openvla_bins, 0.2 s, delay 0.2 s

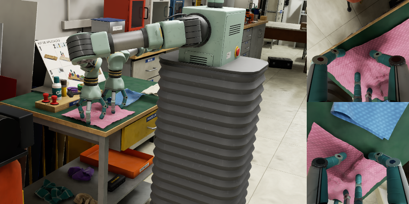R -186 25 1724, -7 95 31, 88 21 -43, 68, tips 0 -40 147, 33 19 147, -41 26 146. L -270 68 1575, -7 95 31, -88 -20 44, 73, tips 0 41 146, 38 -21 146, -42 -26 146. Base. Camera 1382, 6 -95 -31

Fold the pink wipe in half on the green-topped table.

128 128 128 128 128 128 120 128 128 128 128 128 128 128 128 128 128 128 128 128 128 128 92 128 119 126 118 134 125 142 136 126 128 128 128
